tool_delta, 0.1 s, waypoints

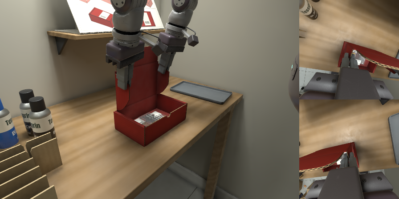R 52 174 647, -23 97 8, 71 11 70, 7. L -70 178 502, -11 97 24, 59 -13 80, 7. Base. Camera 347, 1 41 91, 100 -2 0

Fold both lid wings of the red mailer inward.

R500497501500500509515 L501504501500500491515 B500500500
